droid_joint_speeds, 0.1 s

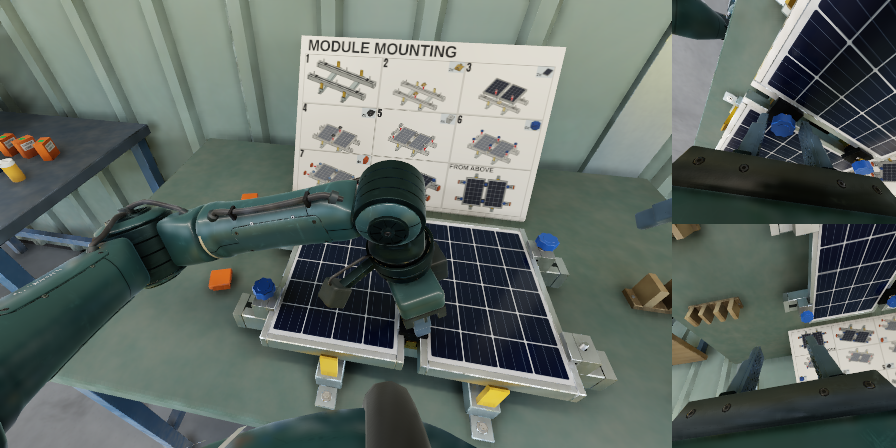R joints 62 79 -41 124 78 -88 39, 439 -351 261, 51 0 -86, -2 100 -1, 60. L joints 66 13 -71 113 65 -95 22, 357 -60 131, 10 -27 -96, 94 35 0, 44. Torso joints 395. Base. Head 8 43. Camera 111 12 508, 72 11 -68, 15 -99 0

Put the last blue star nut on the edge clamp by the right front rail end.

[0.01, -0.03, 0.00, 0.00, -0.01, -0.03, 0.01, 0.46, 0.11, 0.56, 0.32, 0.11, 0.35, -0.04, -0.61, 0.55, -0.001, 0.000, 0.000, 0.00, 0.00, 0.00]
